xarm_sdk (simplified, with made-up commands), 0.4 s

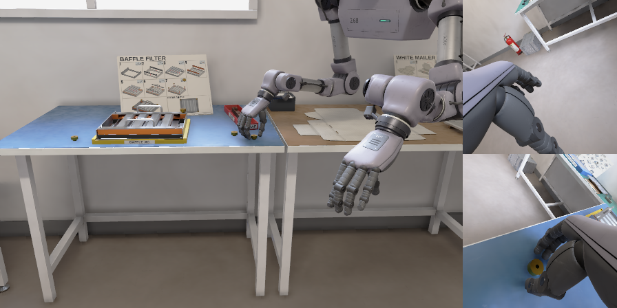R 357 -251 800, 0 0 -100, 100 0 0, 40, tips 15 19 125, 23 74 126, 5 74 125, -13 75 122, -34 75 109. L 594 424 885, 0 0 -100, -100 0 0, 96, tips 15 12 123, 26 -105 124, 5 -106 125, -16 -106 122, -40 -102 103. Base. Camera 1176 866 1225, -51 -79 -34, -84 54 1
right.set_servo_cartesian([356.6, -251.4, 799.9, -179.8, 0.1, 90.2])
right.set_gripper_position(357)
right.move_thumb(14.9, 19.0, 124.5)
right.move_index(22.9, 74.4, 125.6)
right.move_middle(5.0, 74.2, 124.9)
right.move_ring(-13.2, 74.6, 121.8)
right.move_little(-33.9, 74.7, 109.1)
left.set_servo_cartesian([593.6, 424.2, 884.9, -180.0, 0.0, -90.0])
left.set_gripper_position(850)
left.move_thumb(15.0, 12.0, 123.1)
left.move_index(25.9, -105.4, 124.4)
left.move_middle(5.0, -106.2, 125.3)
left.move_ring(-16.1, -106.3, 121.7)
left.move_little(-39.7, -102.0, 103.2)
base.move(0.0, 0.0, 0.0)

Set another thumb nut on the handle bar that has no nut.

right.set_servo_cartesian([356.4, -251.6, 798.4, -179.9, 0.1, 90.2])
right.set_gripper_position(317)
right.move_thumb(14.9, 22.5, 124.5)
right.move_index(22.5, 70.4, 125.6)
right.move_middle(5.0, 71.7, 124.9)
right.move_ring(-13.2, 71.1, 121.8)
right.move_little(-32.9, 70.7, 109.1)
left.set_servo_cartesian([593.8, 424.5, 885.1, -180.0, 0.0, -90.0])
